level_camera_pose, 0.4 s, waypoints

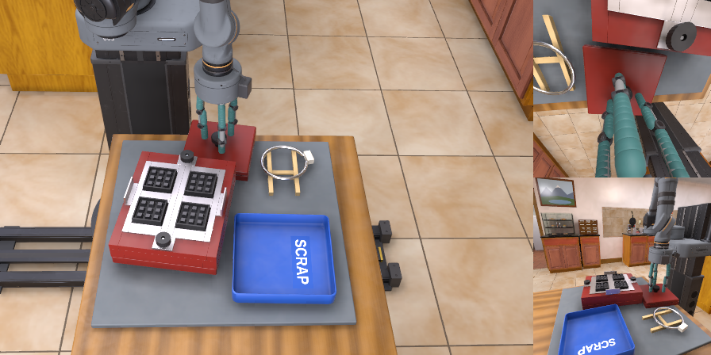R -63 979 1042, 1 100 0, -73 0 -68, 56. Base. Camera 1895, 3 73 68, 100 -5 0
R484745510501600500427500432056 B500500500

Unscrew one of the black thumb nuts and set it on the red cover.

R483730508501600500424500435055
